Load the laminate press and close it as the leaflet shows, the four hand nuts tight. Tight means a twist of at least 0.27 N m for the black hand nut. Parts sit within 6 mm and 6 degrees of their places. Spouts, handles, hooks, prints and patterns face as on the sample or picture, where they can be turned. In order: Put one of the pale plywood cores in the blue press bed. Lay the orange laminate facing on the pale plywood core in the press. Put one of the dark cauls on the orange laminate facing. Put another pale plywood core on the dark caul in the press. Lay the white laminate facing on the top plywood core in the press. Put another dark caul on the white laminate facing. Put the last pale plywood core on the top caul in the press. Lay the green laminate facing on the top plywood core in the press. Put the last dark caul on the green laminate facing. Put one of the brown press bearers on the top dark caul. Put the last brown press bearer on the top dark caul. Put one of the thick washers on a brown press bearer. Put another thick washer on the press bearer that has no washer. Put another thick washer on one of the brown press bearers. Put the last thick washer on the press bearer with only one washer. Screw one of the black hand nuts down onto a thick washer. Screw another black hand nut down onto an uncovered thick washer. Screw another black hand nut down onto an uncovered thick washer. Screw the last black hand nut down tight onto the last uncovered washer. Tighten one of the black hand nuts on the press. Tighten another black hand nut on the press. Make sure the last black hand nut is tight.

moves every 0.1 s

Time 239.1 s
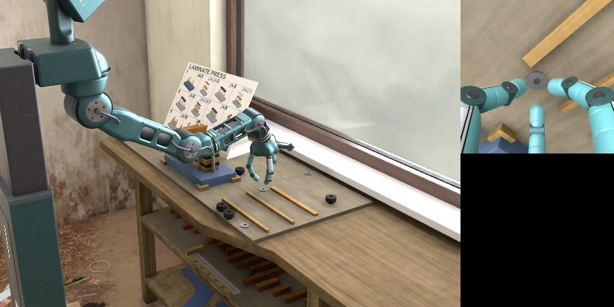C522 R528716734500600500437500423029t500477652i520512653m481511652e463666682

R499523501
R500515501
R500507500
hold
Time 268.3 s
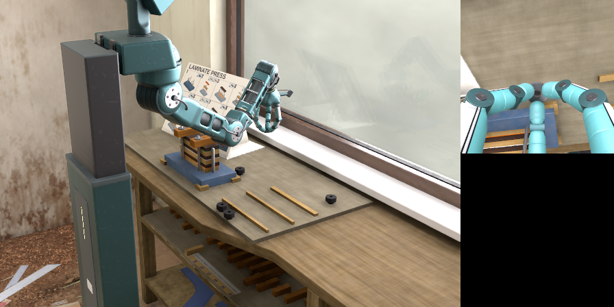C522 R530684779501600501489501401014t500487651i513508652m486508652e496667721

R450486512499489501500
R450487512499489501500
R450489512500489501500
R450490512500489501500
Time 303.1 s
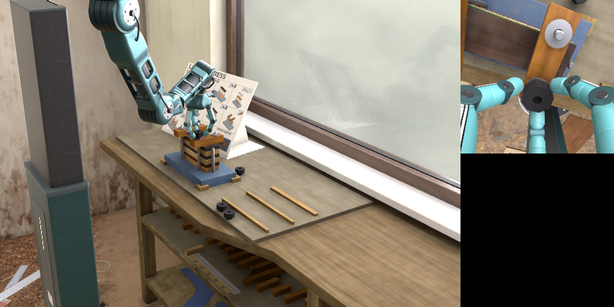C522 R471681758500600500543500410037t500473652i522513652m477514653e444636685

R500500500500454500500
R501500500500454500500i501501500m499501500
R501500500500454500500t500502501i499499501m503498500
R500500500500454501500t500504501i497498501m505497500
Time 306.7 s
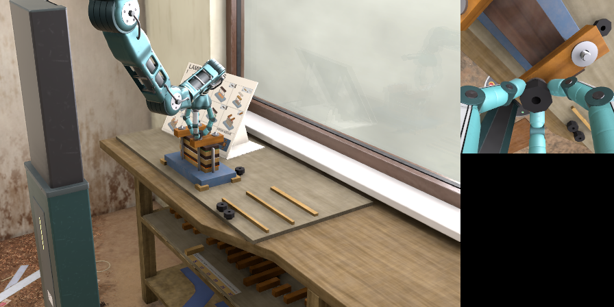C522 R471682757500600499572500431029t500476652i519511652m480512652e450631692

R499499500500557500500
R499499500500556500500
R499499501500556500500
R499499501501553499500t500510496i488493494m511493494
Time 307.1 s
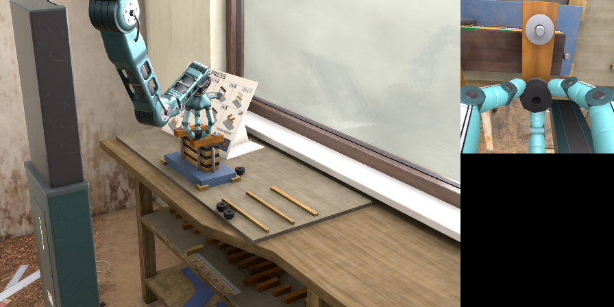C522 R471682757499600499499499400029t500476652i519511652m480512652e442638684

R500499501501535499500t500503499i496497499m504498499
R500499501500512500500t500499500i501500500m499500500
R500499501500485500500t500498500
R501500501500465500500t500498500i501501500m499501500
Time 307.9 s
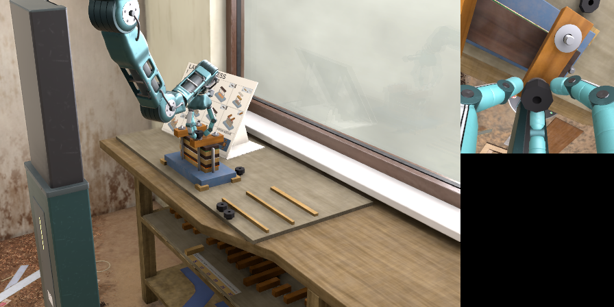C522 R471681758501600500558500418037t500472653i523513652m476514652e446635687

R500500500500454501500i502501500
R501500500500454500500t500503500i498499500m502499500
R501500500500455500500t500505500i496498500m503498501
R500500500500458500500t500505500
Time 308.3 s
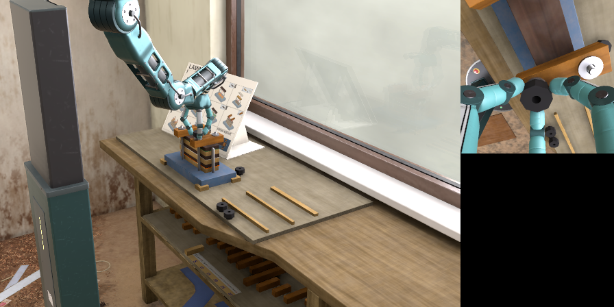C522 R471681757500600500596500471034t500475653i521512652m478513652e452628695

R500500500500474500500t500499500i496498500m504498500
R500500500500495500500i501500500m505497500
R500500500500523500500t500506497i494496497m506496497
R500500500500544500500t500512496i488493494m512493494
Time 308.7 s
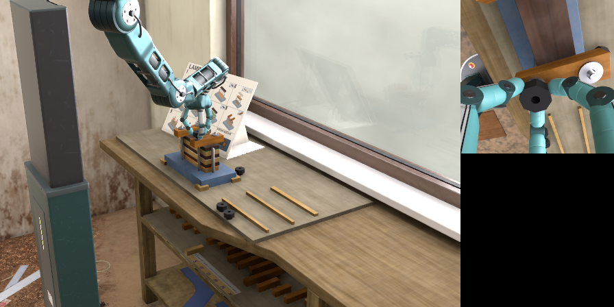C522 R471681757500600500593500464031t500475652i520511652m479512653e453627697

R499500500500554500500t500513496i488493494m513493493
R499499500500556500500t500511496i490494495m511493494
R499499500501556500500t500512496i488493495m513493494
R499499500501556500500t500513495i487493494m515492493
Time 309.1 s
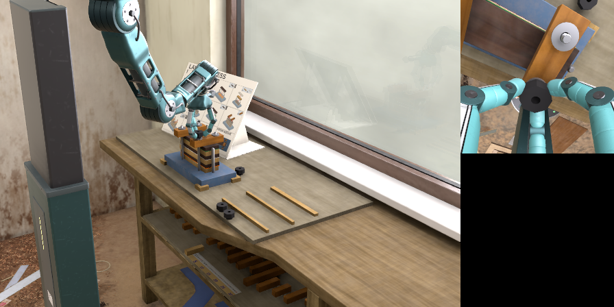C522 R471682757500600500538500407030t500476652i519511652m480512652e445635687

R499499500500556500500t500515494i485492493m516491492
R499499501500553500500t500511496i489494495m512493494
R500499501501534499500t500504499i496498499m504498499
R500499501501511499500t500499500i501500500m499500500
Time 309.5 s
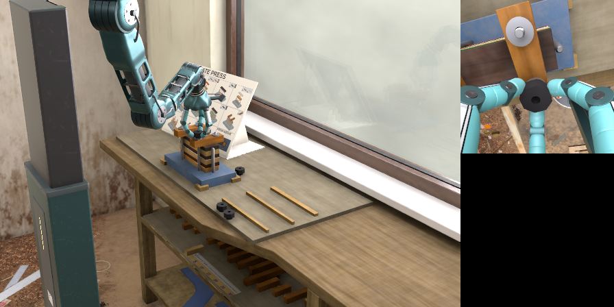C522 R471681757500600500479501402031t500475653i519511652m479512653e439639682

R500499501500485500500t500498500i501501500m499501500
R500500501499465500500t500498500i502501500m498501500
R501500501499456500500t500498500m498501500
R500501501500454500500t500498500i501501499m498501500
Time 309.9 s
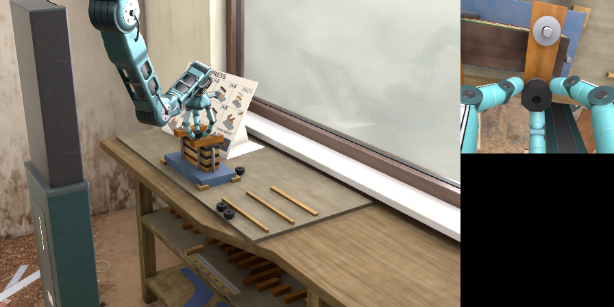C522 R471681758501600500527500404036t500473653i522512652m477513653e442637684

R500500500500454501500
R500500500500454501500i502501500m499501500
R501499500500454500500
R501500500500454500500t500504500i499499501m503498500
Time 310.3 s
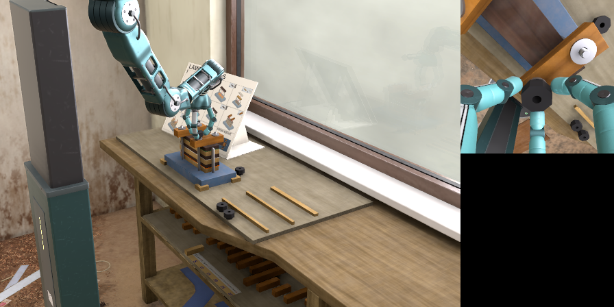C522 R471681757500600500581500442039t500472653i523513652m476514653e449632691

R500500501500454500500t500506500i497498501m505497500
R500500501500458500500t500506500
R500499500500473500500t500500499i495497500m501499500
Rt500504498i495497498m506496497
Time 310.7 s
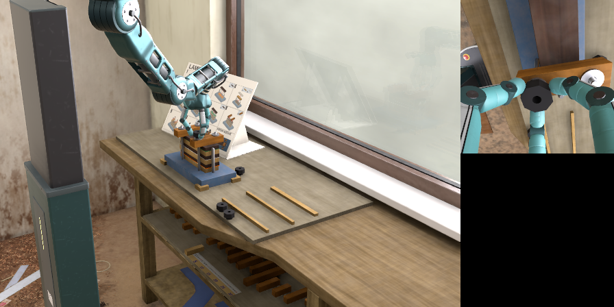C522 R471681758500600500599500487033t500475653i521512653m478513653e453625699

R500500500t500508496i490495495m511494494
Rt500511496i488493494m513492494
hold
R500499500500504500500t500512495i486492493m514492493
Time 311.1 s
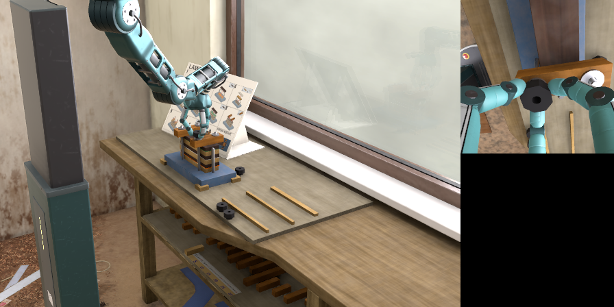C522 R471682758500600500599500487030t500476652i520512653m480512652e453625699

R500499500500523500500t500518492i479488488m522487488
R500499500500544500500t500519491i477487486m523486486
R500499500500555500500t500519491
R500499500500557500500
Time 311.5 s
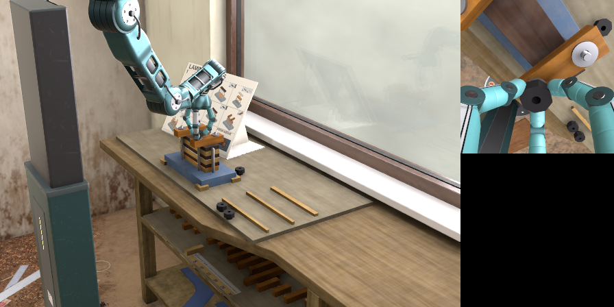C522 R471682757500600499572500431029t500477652i519511652m480511652e450631692

R500499500500557500500t500520491m523486486
R500499500500556499500
R500499500501556499500
R500499500501552500500
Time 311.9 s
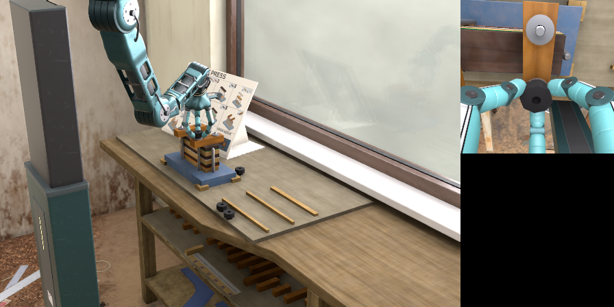C522 R471682757500600500499500400029t500477652i519511652m480511652e441638683

R500498501501534500500
hold
Rt500521490i476486485m525485484
Rt500523489i473484483m528483482
R500498501500500500500t500519492i478487487m523486487
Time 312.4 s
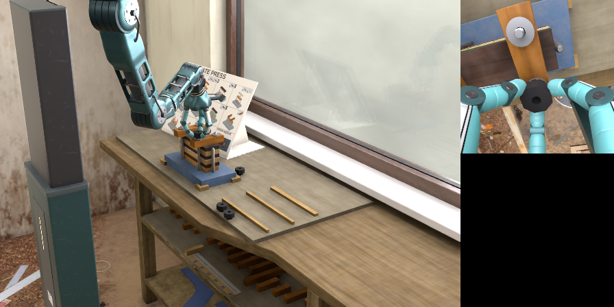C522 R471682757500600500479500402029t500477652i519511652m480511652e439639682

R500499501500501500500t500506498i492495497m508495497
R500499501500502500500t500499500i501500500m499500500
R500499501500500500500t500499500i501501500m499501500
R500500501499498500500t500498499i501501499m499501499
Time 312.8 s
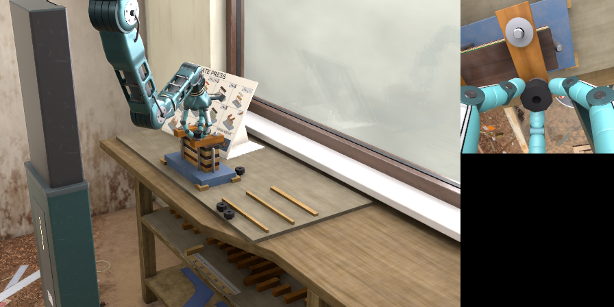C522 R471681757500600501477501403033t500475653i521512653m478512653e439639682

R500500500499497500500t500498499i501501499m499501499
R500500500500493500500t500494500i505503500m495503500
R500500499500475501500t500493501i508505500m493504500
R500501499499456501500
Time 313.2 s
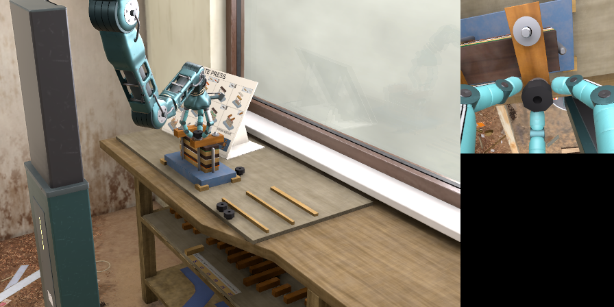C522 R471681757500600500494500400043t500470652i525515652m474515652e440638683

R500501500500447500500i504502500m497502500
R501500501500445500500
R501500500500444500500t500499500
R501500500500444500500t500503500i498499500m502499500
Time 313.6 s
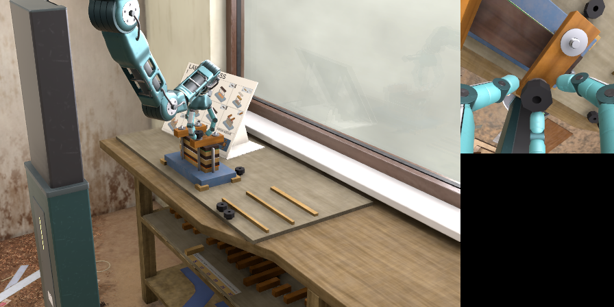C522 R471682757501600499567499426050t500467653i529517652m471517652e448633689

R500500500500444500500t500509500i493496500m507496500
R500499501500448501500t500513500i490494500m510494500
R500499501500467501500t500506500i490494500m510494500
R500499500500487500500t500503500i496498500m505497500
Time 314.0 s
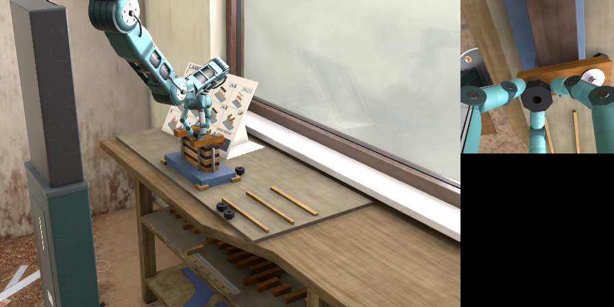C522 R471681758500600500599500485033t500476653i522512653m478512653e453625699

Rt500503499m502499499
Rt500513495i489494494m512493494
Rt500520491i478487488m522487488
Rt500524488i474485484m526485484
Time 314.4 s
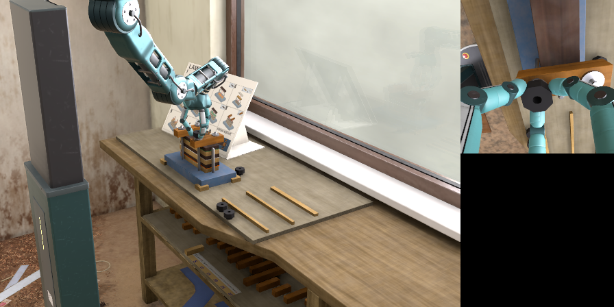C522 R471682758500600500599500487030t500477653i521512652m480511652e453625699

R501500500500513500500t500522489i475485485m524486485
R501500500500535500500
R500499499500551500500i477486486
R500499499500556500500i476486486m524486485
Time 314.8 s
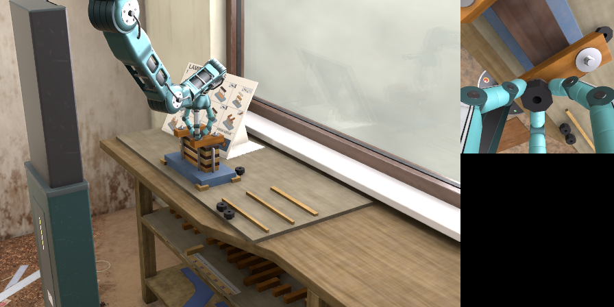C522 R471682757500600499579500439029t500477653i520512652m481511652e450630693

R500499500500556500500
R500499500500557499500
R500499499501557499500
R500499500501557500500
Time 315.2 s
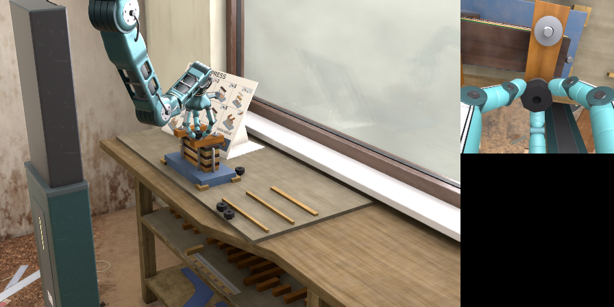C522 R471682757500600500509500400029t500477653i520511652m481511652e442637684

R500499500501544500500
R500499500500523500500
hold
hold
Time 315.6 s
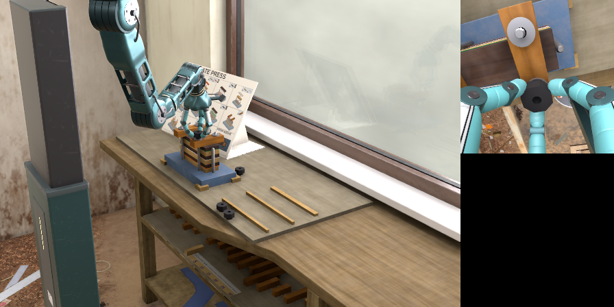C522 R471682757500600500479500402029t500477653i520512652m480511652e439639682

hold
R500499500500501500500t500512495i487492494m513492494
R500499500500502500500t500501500i499500500m501500500
R500499500500501500500t500499500i501500500m499500500
R500500500500499500500t500498500i501501500m499501500
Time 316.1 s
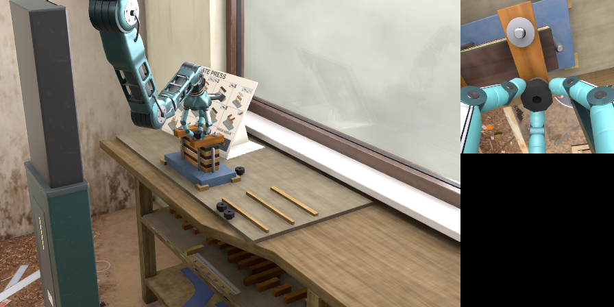C522 R471681757500600500478500402032t500476653i521512652m479512653e439639682

R500500500500498500500t500498499i501501499m499501499
R500500500500494500500t500498499i502501499m498501499
R500500500499476500500t500492500i508504500m493504500
R500501500499456500500
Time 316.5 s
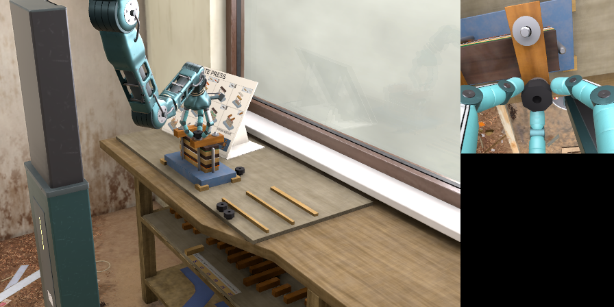C522 R471681757500600500493500400039t500472652i524514652m476514652e440638683

R501501500500446500500i505503500
R501500500501444500500i501501500
R501499500500444500500
R501499501500444500500t500504500i498499501m503498500
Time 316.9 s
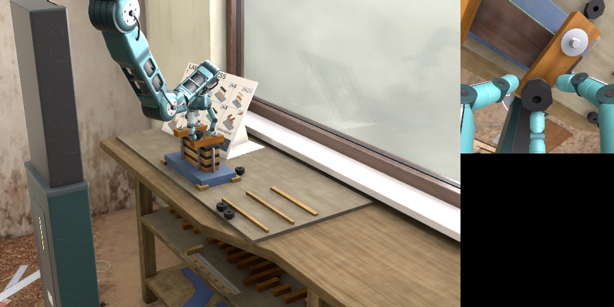C522 R471682757501600500567499426050t500467653i529517652m471517653e447634689

R501500501500444501500t500510500i494496501m508495500
R500500500500448501500t500513499i490494500m511494500
R499499500500467501500t500506500i490494500m506496500
R499499500500488500500t500501500i495497500m505497500
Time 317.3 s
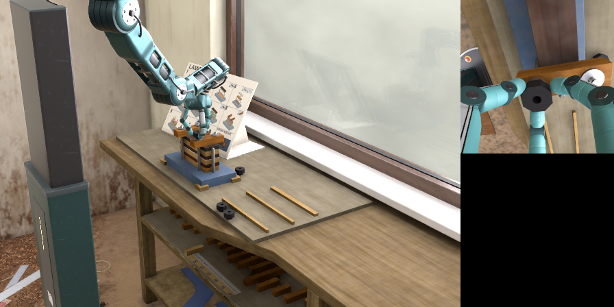C522 R471682758500600500599500486033t500476653i522513653m479512653e453625699

Rt500505498i495497498m506496497
R500500499t500514494i485492492m517490492
Rt500517493i482490490m519489490
Rt500516493i482489490m518489490
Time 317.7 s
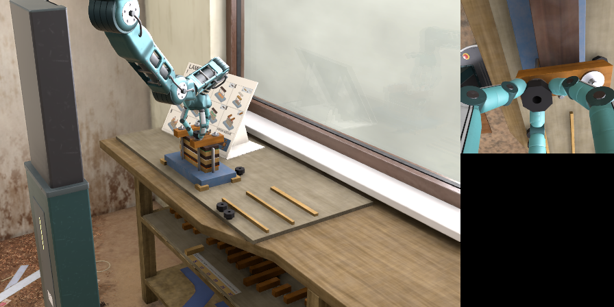C522 R471682757500600500599500487030t500477653i521512653m480511653e453625699

R500500500500512500500t500518492i480488488m521488488
R500500500500534500500
R500499499500551500500t500519491i479487488m522487487
R500499500500556500500t500522490i476486486m525485485
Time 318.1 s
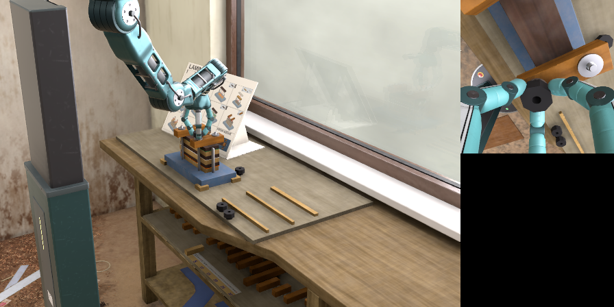C522 R471682757500600500585500448029t500477653i520512652m481511652e450630693

R500500500500557500500t500522489i476486485m525485484
R500499500500557499500
R500499500500558499500
R500499500500558500500
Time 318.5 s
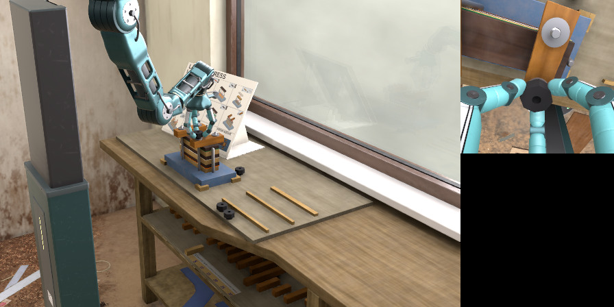C522 R471682757500600499520499402029t500477653i520511652m481511652e442637684

R500499501501545500500i476485485m525484484
R501499501501524499500t500523489i476485485m525484484
Ri475485485m526484484
R501499501i476485485m526484484
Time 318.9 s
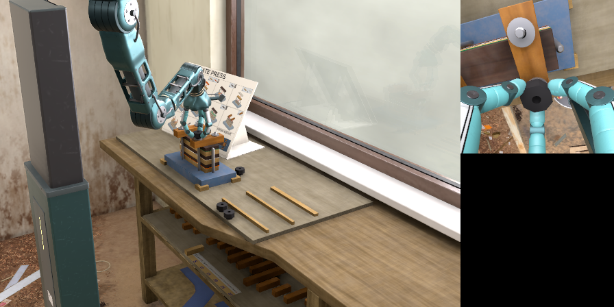C522 R471682757500600500479500402029t500477653i520511652m481511652e439639682

Ri476485485m525484484
R501500500500500500500i476485485m525484484
Ri476485485m525484484
Ri476485485m525484484
Ri476485485m525484484
R500500500500500500500i476485485m525483484
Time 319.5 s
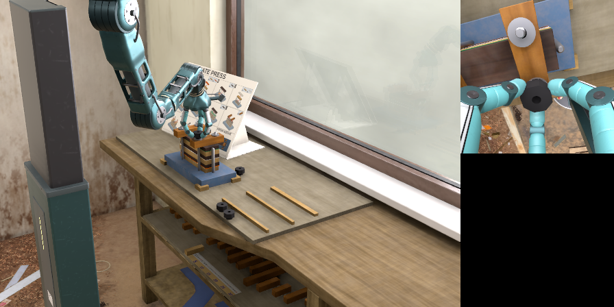C522 R471682757501600501480501402029t500477653i520511652m481511652e439639682

Ri476485485m525483484
Ri476485485m525483484
Ri476485485m524483484
Rt500517493i483489491m518488490
R501500501499503500500t500505498i495497498m506496498
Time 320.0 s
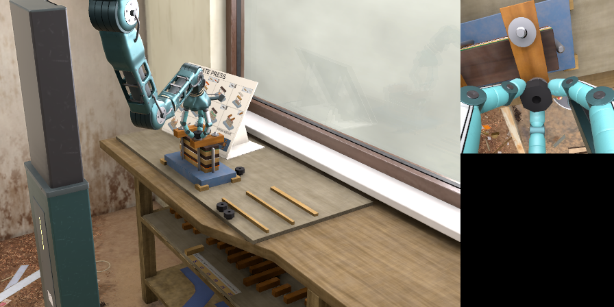C522 R471682757501600501480501402029t500477653i520511652m481511652e439639682

R501499501499504501500t500499500i501500500m499500500
Rt500499500
R501500501500500500500t500498500i501501500m499501500
R501500501500498500500i502501499m499501499
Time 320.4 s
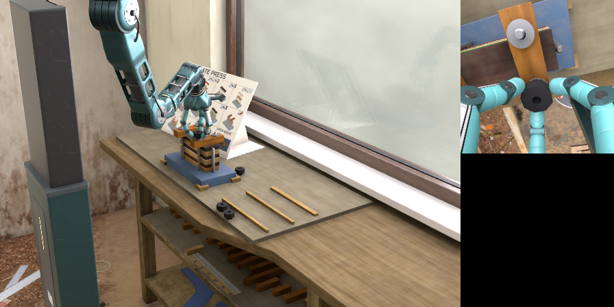C522 R471682757500600500479500402034t500474653i522513652m478513653e439639682

R500500500500492500500t500494499i505503499m495503499
R500500500499473500500t500493500i508505500m492505499
R500501499499455500500t500494500i506503501
R500500500500446500500m496502500
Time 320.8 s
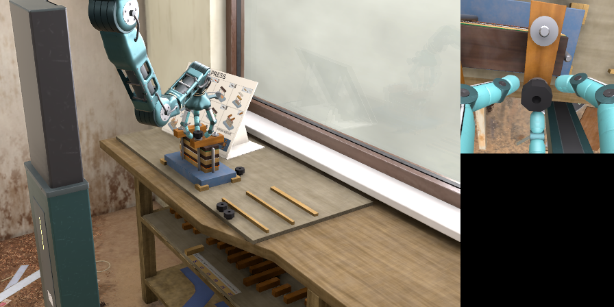C522 R471682757500600499524499403049t500468653i528516652m471517652e442638684

R501500500500444500500
R501500501500444500500
R500500501500445501500t500504500i497498500m502499501
R500500501500445501500t500510500i492495500m507496501
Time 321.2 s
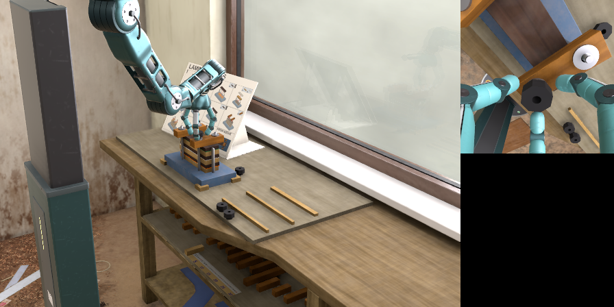C522 R471682757500600500587500451048t500469653i528516653m471517653e450631692

R500499500500449501500t500512500i489494500m510494500
R500499500500469500500t500506500m511494500
R500500500500489500500m506497500
Rt500504499i497498499m501499499
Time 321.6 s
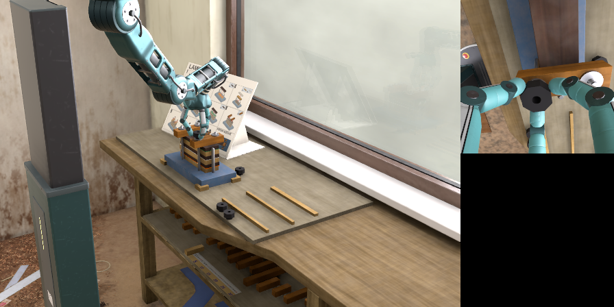C522 R471682758500600500599500488032t500475653i521512654m479512654e453625699

Rt500516494i484490492m515491492
Rt500524488i473484483m525485484
R500500500500504500500
R500500500500517500500t500521490i476486485m522487487
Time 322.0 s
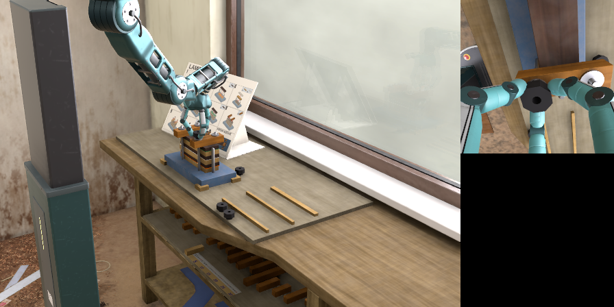C522 R471682758500600500598500483029t500477653i520511652m480511652e453625699

R500499499500530500500t500520491i477486487m521488488
R500499499500537500500
R500499500500535500500t500520490
R500499500500522500500
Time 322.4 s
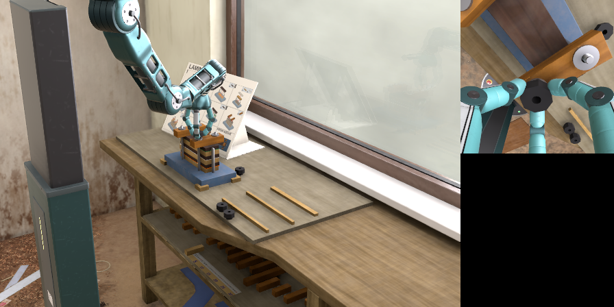C522 R471682757499600500580500440029t500477653i520511652m480511652e450631692

hold
hold
Rt500521490i477486486m521487487
hold
R500499501500505499500
